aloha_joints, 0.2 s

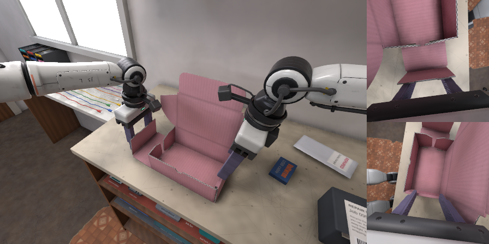R joints 104 26 -103 99 -79 69 -3, 459 -30 88, 7 20 -98, 96 -27 1, 75. L joints 95 40 -105 82 -88 80 -66, 539 264 19, 2 6 -100, -95 30 0, 70. Torso joints 293. Base. Camera 150 20 471, 74 18 -65, 23 -97 0
[1.655, 0.698, -1.834, 1.423, -1.527, 1.401, -1.158, 0.55, 1.808, 0.450, -1.793, 1.735, -1.372, 1.207, -0.049, 0.58, 0.293, 0.000, 0.000, 0.000]

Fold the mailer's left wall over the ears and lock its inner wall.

[1.676, 0.698, -1.809, 1.414, -1.486, 1.432, -1.173, 0.55, 1.787, 0.441, -1.816, 1.733, -1.396, 1.190, -0.038, 0.58, 0.292, 0.000, 0.000, 0.000]
